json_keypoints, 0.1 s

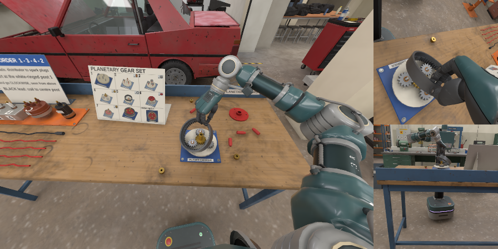R 486 -165 994, 4 -11 -99, -37 92 -12, 1, tips 15 42 123, 24 57 126, 6 58 125, -10 43 56, -22 42 51. Base. Head -9 48. Camera 132 -17 1390, 66 -11 -74, -16 -99 0
{"arm": {"points": [480.9, -151.8, 1113.6, 490.0, -174.2, 995.7, 482.4, -155.2, 993.3], "thumb": [15.1, 42.1, 122.5], "index": [23.7, 57.4, 125.8], "middle": [6.5, 58.0, 125.4], "ring": [-10.4, 43.2, 56.2], "little": [-22.1, 42.1, 51.1]}, "base": [0.0, 0.0, 0.000], "head": [-0.165, 0.837]}

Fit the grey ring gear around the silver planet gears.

{"arm": {"points": [495.8, -188.1, 1099.9, 497.2, -191.3, 979.6, 489.7, -172.8, 980.7], "thumb": [21.9, 71.0, 106.9], "index": [18.8, 32.9, 113.8], "middle": [4.6, 36.2, 111.2], "ring": [-10.7, 42.6, 55.7], "little": [-21.5, 41.3, 50.7]}}
